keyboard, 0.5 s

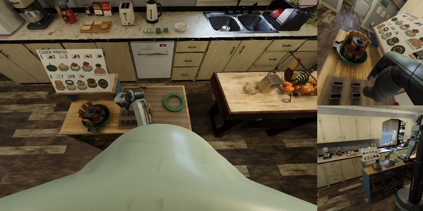R -250 749 416, -5 100 3, -89 -6 45, 9, tips 20 36 148, 21 76 150, 8 52 90, -14 48 80. Base. Camera 1743, 0 87 50, 100 0 0

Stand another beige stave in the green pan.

> d72 f6 w24 q19
